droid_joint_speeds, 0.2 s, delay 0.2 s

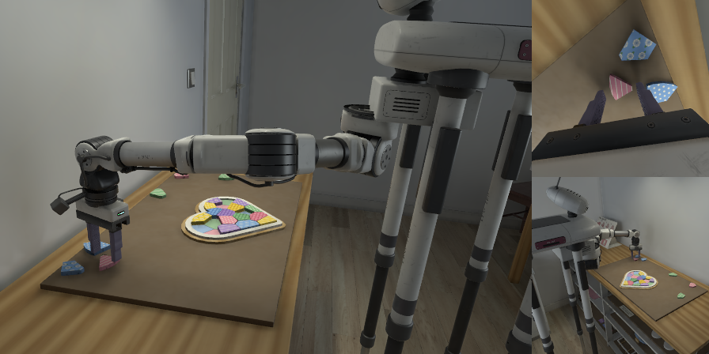R joints -63 100 102 77 77 81 -84, 787 256 868, -1 0 -100, 94 -33 -1, 55. Torso joints 609. Base. Camera 344 952 1332, 13 -93 -33, -98 -17 7

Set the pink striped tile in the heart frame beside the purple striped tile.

[0.02, -0.01, 0.01, -0.04, 0.00, 0.00, 0.02, 0.50, 0.000, 0.000, 0.000, 0.00]
